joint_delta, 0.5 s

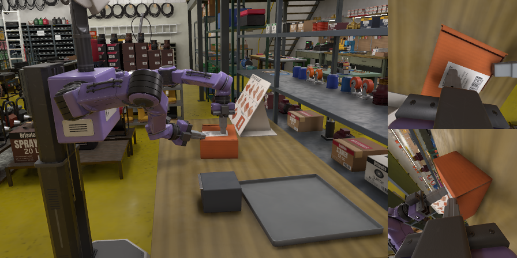R joints 107 31 46 130 -30 75 21, 496 -18 91, 85 44 -29, -34 2 -94, 0. L joints 94 14 84 64 -50 -100 -4, 593 27 94, 0 -10 -99, -99 -10 1, 0. Torso joints 680. Base. Camera 427 -1260 486, 3 96 -28, 100 -4 -3

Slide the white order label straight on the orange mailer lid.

R499500501497506494502500 L487454501402507492451501 T499 B500500500
